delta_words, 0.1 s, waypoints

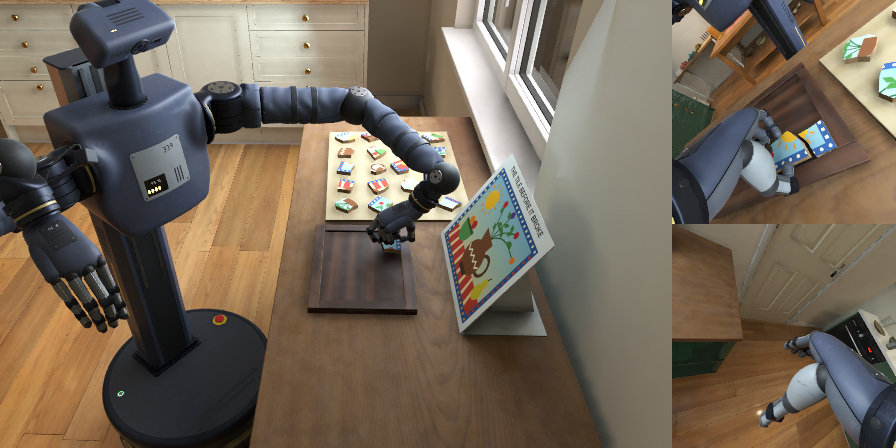R -363 578 581, 0 100 0, 77 0 -64, 96, tips 15 -12 123, 21 106 124, 4 106 125, -13 107 122, -28 104 102. L 128 857 1037, -1 100 -1, 100 1 5, 26, tips 16 -19 107, 16 -75 108, 6 -45 62, -10 -42 56, -22 -41 51. Base. Camera 891, -1 61 79, 100 1 0

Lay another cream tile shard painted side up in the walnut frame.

R right 0 L left 1 down 5 tipaway 0 close 16t500493498i501507498m500501501r500500500l501501501 B500500500
